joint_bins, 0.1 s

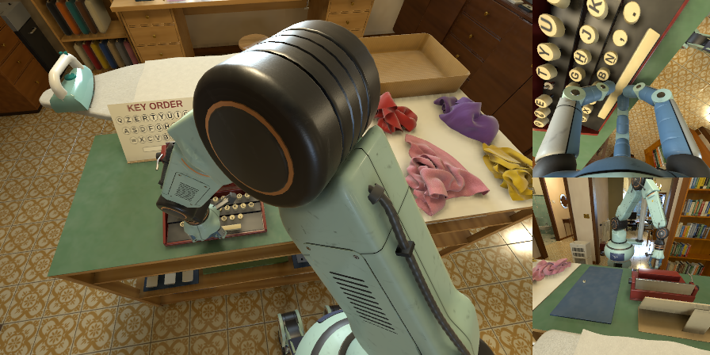R joints -46 32 114 -23 28 -112, 315 320 862, 9 -3 -99, -100 2 -10, 9, tips 0 -18 146, 8 7 143, -6 7 143. Torso joints 277. Base. Head -8 56. Camera 43 201 1515, 55 -8 -83, -14 -99 0

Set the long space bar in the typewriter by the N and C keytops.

128 128 128 128 128 128 0 128 125 129 129 129 128 126 129 130 128 128 128 128 128 128
